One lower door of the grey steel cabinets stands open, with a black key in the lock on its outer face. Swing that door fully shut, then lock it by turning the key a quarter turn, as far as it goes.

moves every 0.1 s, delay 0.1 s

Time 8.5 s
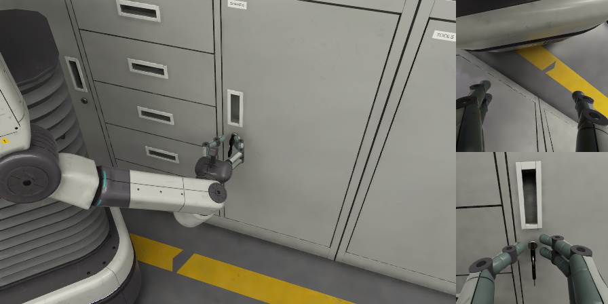C544 R501688452534500594594500466024t500479645i512520646m488520647e419620366 L329741494501600500403500476126t500575646i512426647m488426647e298595474

R502507507
R501502502
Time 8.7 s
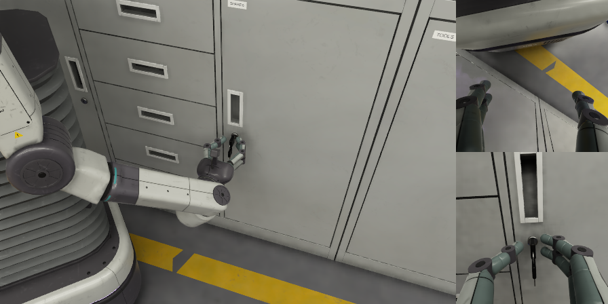C544 R502691454534500594594500466027t500478645i512521647m488521647e423619371 L329741494501600500403501476126t500575646i512426647m488426647e298595474

hold
hold
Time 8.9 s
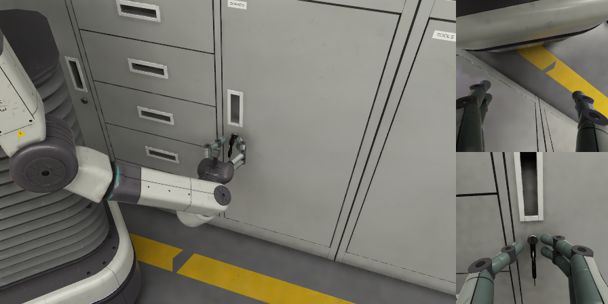C544 R502691454534500594594500466027t500477645i512522647m488522647e424619371 L329741494501600500403501476126t500575646i512426647m488426647e298595473

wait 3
R500499499
hold
hold
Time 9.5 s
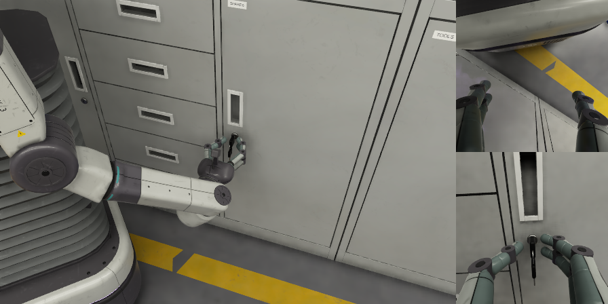C544 R502692454534500594594500466027t500477645i512522647m488522647e424619371 L329741494501600500403501476126t500575646i512426647m488426647e298595473

hold
Rt500505500i500495500m500495500
hold
Rt500505500i500494500m500494500
